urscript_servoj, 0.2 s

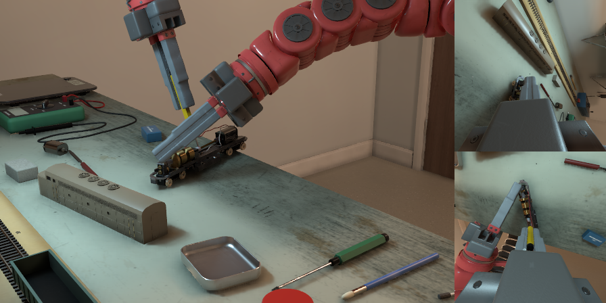R joints -14 34 24 -11 2 -23 -34, 587 -241 948, -14 28 -95, 2 -96 -28, 10. L joints -28 9 -10 15 -48 -13 110, 654 -185 899, 79 -22 -57, 43 -45 78, 0. Torso joints 829. Camera 991 447 1140, -54 -78 -32, -82 58 -3
servoj([-0.2525, 0.5858, 0.4106, -0.1870, 0.0319, -0.4057, -0.6000]) # right
rq_move(224) # right
servoj([-0.4953, 0.1548, -0.1683, 0.2580, -0.8338, -0.2206, 1.9172]) # left
rq_move(255) # left
set_torso([0.829])

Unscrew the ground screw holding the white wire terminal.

servoj([-0.2492, 0.5828, 0.4066, -0.1822, 0.0414, -0.4098, -0.6009]) # right
rq_move(253) # right
servoj([-0.4942, 0.1558, -0.1684, 0.2566, -0.8318, -0.2213, 1.9171]) # left
